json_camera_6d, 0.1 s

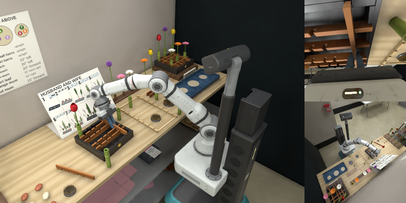R -232 145 1473, 38 88 29, 61 -47 64, 7. Base. Camera 1034, -2 -81 -58
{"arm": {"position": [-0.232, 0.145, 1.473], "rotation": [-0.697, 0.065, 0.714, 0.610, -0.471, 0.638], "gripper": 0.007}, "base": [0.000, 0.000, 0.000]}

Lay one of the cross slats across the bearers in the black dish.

{"arm": {"position": [-0.232, 0.150, 1.477], "rotation": [-0.691, 0.077, 0.719, 0.610, -0.470, 0.637], "gripper": 0.000}, "base": [0.000, 0.000, 0.000]}
